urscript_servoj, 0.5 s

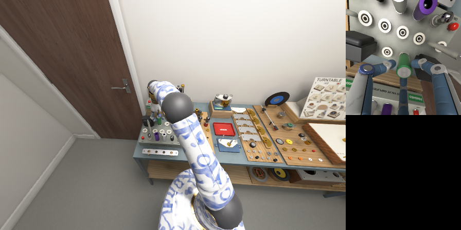R joints -39 43 -14 75 11 62 -55, 542 282 1002, 0 0 -100, 20 98 0, 39, tips 0 -27 146, 24 14 146, -24 14 147. Torso joints 590. Base. Head 3 48. Camera 19 156 1613, 67 4 -74, 5 -100 0
servoj([-0.6830, 0.7589, -0.2510, 1.3138, 0.1902, 1.0895, -0.9574])
rq_move(185)
set_thumb([0.000, -0.027, 0.146])
set_index([0.024, 0.014, 0.146])
set_middle([-0.024, 0.014, 0.147])
set_torso([0.590])
set_base([0.000, 0.000, 0.0000])
set_head([0.0547, 0.8371])

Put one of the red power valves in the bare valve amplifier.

servoj([-0.6753, 0.7083, -0.3073, 1.2721, 0.2111, 1.1886, -0.9253])
set_index([0.023, 0.014, 0.146])
set_middle([-0.023, 0.014, 0.147])
set_base([0.000, 0.000, -0.0001])
